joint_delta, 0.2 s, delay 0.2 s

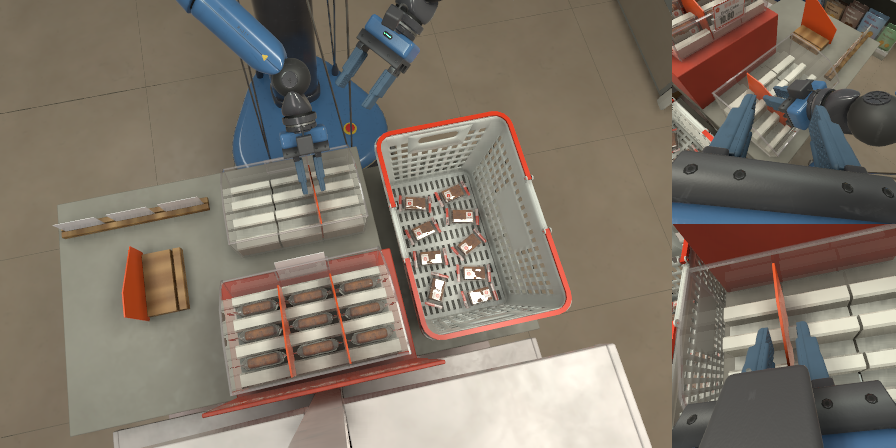R joints -37 -9 76 -61 -38 82, 468 -78 276, 81 -7 -59, -9 -100 -1, 27. L joints -4 -24 120 50 -66 112, 383 38 461, 42 -73 -54, -88 -47 -6, 56. Torso joints 845. Base. Camera 809 -132 1210, -25 8 -96, 30 96 0

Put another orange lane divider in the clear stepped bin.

R608416653640529286500 L501501499500499500500 B500500500
